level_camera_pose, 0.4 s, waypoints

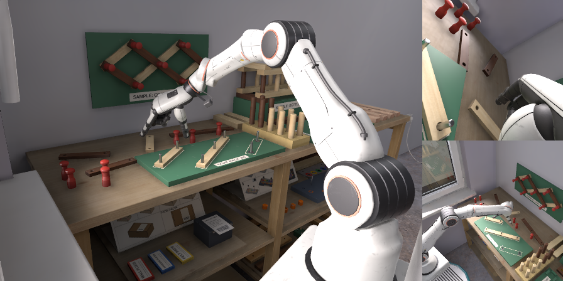R -163 384 1137, -14 94 32, -97 -7 -23, 99, tips 22 -15 175, 21 149 176, 9 62 105, -14 56 92, -31 55 84. Base. Camera 444, 1 34 94, 100 -3 0
R459596534486594532403493477099t500500500i500500500m500500500r500500500l500500500 B500500500

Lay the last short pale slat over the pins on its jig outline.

R454595531490597523402495479071t500521501i500482502r500501502
